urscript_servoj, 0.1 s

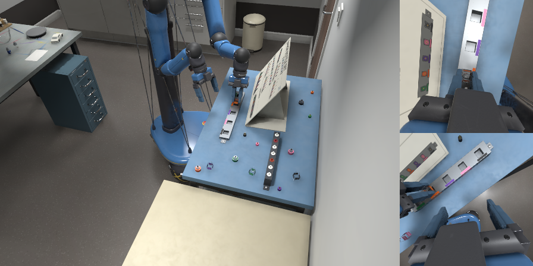R joints 12 -7 143 0 -112 0, 400 -281 164, 38 -7 -92, -20 -98 0, 94. L joints -38 27 84 11 -94 -34, 498 -171 95, 9 -33 -94, -96 -27 0, 22. Torso joints 671. Base. Camera 1033 -1258 1067, -41 57 -71, 84 55 -4
servoj([0.2040, -0.1300, 2.4884, 0.0053, -1.9605, 0.0008]) # right
rq_move(0) # right
servoj([-0.6693, 0.4647, 1.4665, 0.1982, -1.6442, -0.5895]) # left
rq_move(194) # left
set_torso([0.671])
set_base([0.000, 0.000, 0.0000])

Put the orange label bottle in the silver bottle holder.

servoj([-0.6693, 0.4604, 1.4543, 0.1981, -1.6272, -0.5934]) # left
rq_move(253) # left
set_base([0.000, 0.000, 0.0001])
